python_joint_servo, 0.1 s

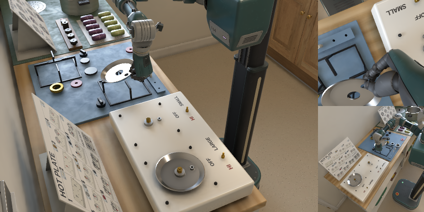R joints 95 21 -94 105 88 -96 -33, 459 -27 1011, 33 -66 -67, -31 60 -74, 0, tips 14 37 125, 24 48 125, 6 53 124, -10 43 56, -22 42 51. Torso joints 710. Base. Camera 833 1005 1767, -32 -69 -65, -90 43 -2
arm.servo_j([1.656, 0.366, -1.636, 1.836, 1.541, -1.678, -0.583])
arm.gripper.move(0.000)
arm.move_thumb(0.014, 0.037, 0.125)
arm.move_index(0.024, 0.048, 0.125)
arm.move_middle(0.006, 0.053, 0.124)
arm.move_ring(-0.010, 0.043, 0.056)
arm.move_little(-0.022, 0.042, 0.051)
torso.move(0.710)
base.move(0.000, 0.000, 0.000)

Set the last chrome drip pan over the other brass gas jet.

arm.servo_j([1.654, 0.308, -1.621, 1.843, 1.536, -1.669, -0.682])
arm.gripper.move(0.001)
arm.move_thumb(0.019, 0.058, 0.117)
arm.move_index(0.022, 0.045, 0.123)
arm.move_middle(0.006, 0.049, 0.122)
arm.move_ring(-0.010, 0.042, 0.056)
arm.move_little(-0.021, 0.042, 0.051)
